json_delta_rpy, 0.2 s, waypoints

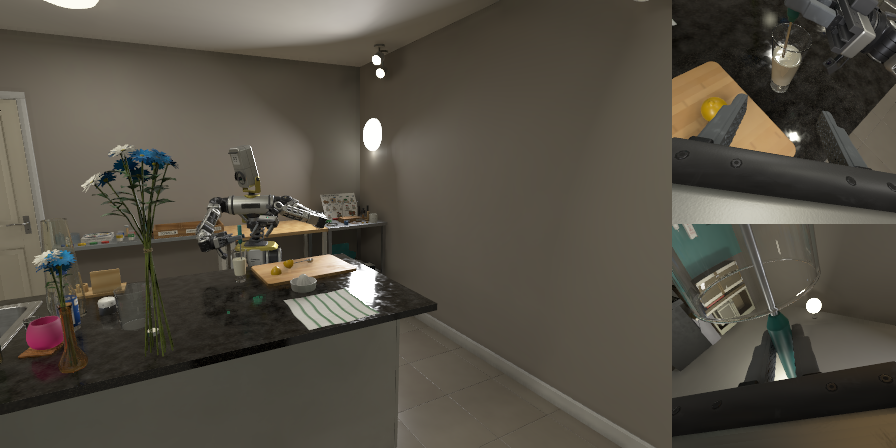R 666 26 228, 31 92 24, -95 32 0, 19. L 505 100 205, 71 -40 -58, -48 -87 0, 79. Base. Camera 2428 346 608, -98 8 -18, 9 100 -1

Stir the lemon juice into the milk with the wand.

{"right": {"position": {"x": 7.4, "y": -4.2, "z": 1.0}, "rotation": {"roll": 0.0, "pitch": 0.0, "yaw": -0.1}, "grip": 0.00}, "left": {"position": {"x": -0.1, "y": 0.0, "z": 0.0}}, "base": {"forward": -0.2, "left": 0.0, "turn_left": 0.0}}
